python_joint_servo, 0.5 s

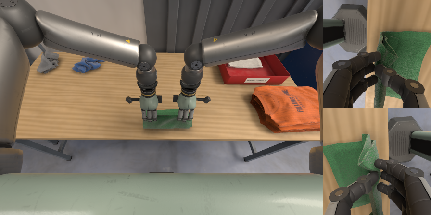R joints 106 23 -121 109 -63 17 -6, 431 -105 936, -19 1 -98, -98 1 19, 2, tips 0 -7 143, 23 5 144, 0 13 147, -23 5 145. L joints 104 15 -119 105 -63 18 -3, 430 53 934, -20 0 -98, 98 -1 -20, 0, tips 0 5 142, 23 -3 144, 0 -11 147, -23 -4 144. Torso joints 781. Base. Head 0 57. Camera 125 0 1494, 54 0 -84, 0 -100 0
right.servo_j([1.848, 0.399, -2.113, 1.908, -1.099, 0.292, -0.103])
right.gripper.move(0.002)
right.move_thumb(0.000, -0.007, 0.143)
right.move_index(0.023, 0.005, 0.144)
right.move_middle(0.000, 0.013, 0.147)
right.move_ring(-0.023, 0.005, 0.145)
left.servo_j([1.820, 0.262, -2.074, 1.830, -1.097, 0.320, -0.045])
left.gripper.move(0.000)
left.move_thumb(0.000, 0.005, 0.142)
left.move_index(0.023, -0.003, 0.144)
left.move_middle(0.000, -0.011, 0.147)
left.move_ring(-0.023, -0.004, 0.144)
torso.move(0.781)
base.move(0.000, 0.000, 0.000)
head.move(0.000, 1.000)

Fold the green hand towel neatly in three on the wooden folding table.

right.servo_j([1.796, 0.326, -2.170, 1.688, -1.068, 0.356, -0.234])
right.gripper.move(0.000)
right.move_thumb(0.000, -0.001, 0.139)
right.move_index(0.023, 0.004, 0.144)
right.move_middle(0.000, 0.003, 0.144)
right.move_ring(-0.023, 0.003, 0.144)
left.servo_j([1.773, 0.191, -2.144, 1.607, -1.069, 0.394, -0.184])
left.move_thumb(0.000, 0.000, 0.140)
left.move_middle(0.000, -0.003, 0.143)
left.move_ring(-0.023, -0.003, 0.144)
